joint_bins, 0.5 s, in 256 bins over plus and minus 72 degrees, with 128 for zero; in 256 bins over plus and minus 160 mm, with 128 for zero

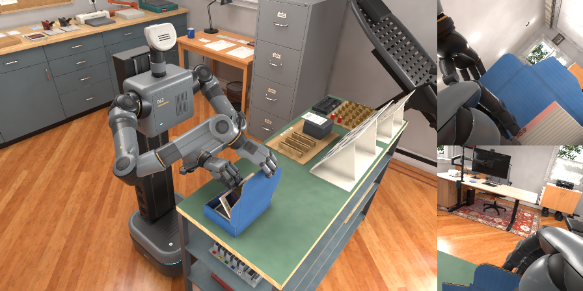R joints 58 45 -37 106 48 -73 68, 666 -51 1107, 14 43 -89, 99 -3 14, 28, tips 17 24 124, 26 69 125, 6 69 125, -15 70 121. L joints 51 12 -73 95 -33 -92 83, 572 -115 994, 73 10 -67, -68 0 -74, 3, tips 17 -38 123, 24 -57 125, 6 -57 123, -13 -54 119. Torso joints 621. Base. Camera 1074 -770 1786, -53 61 -59, 75 67 1

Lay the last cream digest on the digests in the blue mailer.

129 127 128 126 128 128 127 34 128 135 128 127 120 128 128 122 128 129 120 128 128 128 129 128 128 128 127 0 127 129 129 128 129 128 128 128 128 128 129 128 128 128 128 128
